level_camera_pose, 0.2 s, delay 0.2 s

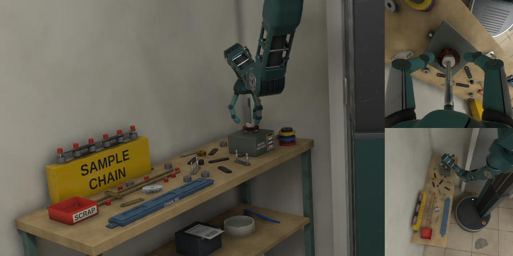R 164 450 1974, 0 100 0, -54 0 -84, 67, tips 0 -42 152, 36 21 153, -36 21 153. Base. Camera 571, -2 23 97, 100 8 0
R541613744500600500446500416067t500500500i500500500m500500500 B500500500

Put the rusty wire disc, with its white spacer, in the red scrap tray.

R541618744500600500446500416058t500505500i495497500m505497500
